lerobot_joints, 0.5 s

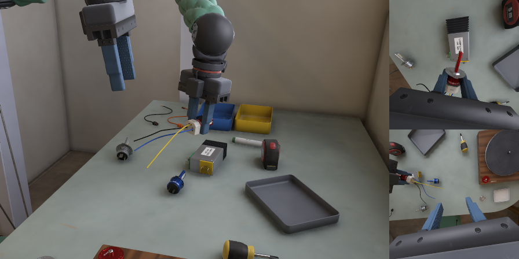R joints 95 50 -85 109 -90 91 -132, 771 -222 281, 14 6 -99, 18 -98 -3, 55. L joints 101 22 -112 85 109 -73 -54, 841 -2 123, -10 -6 -99, 92 -38 -7, 29. Torso joints 642. Camera 1062 -774 440, -26 89 -38, 96 30 3
{"right_j1.pos": 94.8, "right_j2.pos": 50.4, "right_j3.pos": -84.6, "right_j4.pos": 108.7, "right_j5.pos": -89.7, "right_j6.pos": 90.5, "right_j7.pos": -132.1, "right_grip.pos": 50, "left_j1.pos": 101.1, "left_j2.pos": 21.7, "left_j3.pos": -112.2, "left_j4.pos": 85.5, "left_j5.pos": 108.9, "left_j6.pos": -72.8, "left_j7.pos": -54.1, "left_grip.pos": 26, "t1.pos": 641.7}

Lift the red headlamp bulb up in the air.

{"right_j1.pos": 91.3, "right_j2.pos": 43.0, "right_j3.pos": -83.8, "right_j4.pos": 103.4, "right_j5.pos": -98.2, "right_j6.pos": 78.3, "right_j7.pos": -144.0, "right_grip.pos": 50, "left_j1.pos": 95.0, "left_j2.pos": 17.8, "left_j3.pos": -104.2, "left_j4.pos": 68.9, "left_j5.pos": 116.8, "left_j6.pos": -79.6, "left_j7.pos": -83.9, "left_grip.pos": 0, "t1.pos": 641.4}
